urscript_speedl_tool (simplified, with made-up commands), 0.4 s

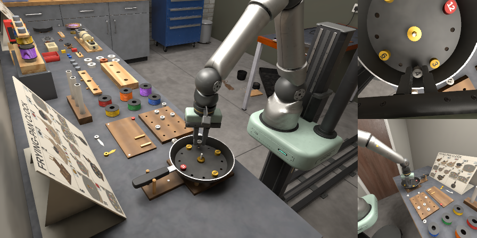R 102 538 647, 0 100 0, -100 0 -5, 18. Camera 600, 3 57 82, 100 -6 0

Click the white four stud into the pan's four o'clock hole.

speedl(in_tool([-0.001, 0.002, 0.024, 0.00, 0.00, 0.00]), a=5)
rq_move(254)
